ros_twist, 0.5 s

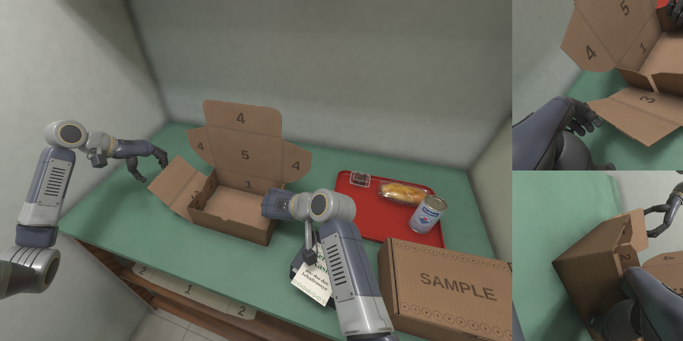R 578 17 852, 51 20 -84, -32 95 3, 1, tips 15 40 123, 20 57 124, 4 55 126, -12 55 122, -27 55 109. L 488 394 923, 8 -3 -100, -94 33 -8, 54, tips 15 -13 124, 21 -81 126, 4 -81 125, -13 -82 122, -28 -84 109. Base. Camera 216 -168 1411, 60 41 -69, 51 -86 -6

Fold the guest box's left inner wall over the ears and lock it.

right_twist: {linear: {x: 0.000, y: 0.000, z: 0.000}, angular: {x: 0.00, y: 0.00, z: 0.00}}
right_gripper: {position: 0.000}
right_thumb: {thumb_x: -0.002, thumb_y: 0.001, thumb_z: 0.000}
right_index: {index_x: 0.000, index_y: 0.000, index_z: 0.000}
right_middle: {middle_x: 0.000, middle_y: 0.000, middle_z: 0.000}
right_ring: {ring_x: 0.000, ring_y: 0.000, ring_z: 0.000}
right_little: {little_x: 0.000, little_y: 0.000, little_z: 0.000}
left_twist: {linear: {x: 0.048, y: -0.140, z: -0.003}, angular: {x: -0.07, y: -0.41, z: -0.73}}
left_gripper: {position: 0.054}
left_thumb: {thumb_x: 0.000, thumb_y: 0.000, thumb_z: 0.000}
left_index: {index_x: 0.000, index_y: 0.000, index_z: 0.000}
left_middle: {middle_x: 0.000, middle_y: 0.000, middle_z: 0.000}
left_ring: {ring_x: 0.000, ring_y: 0.000, ring_z: 0.000}
left_little: {little_x: 0.000, little_y: 0.000, little_z: 0.000}
cmd_vel: {linear: {x: 0.000, y: 0.000}, angular: {z: 0.000}}
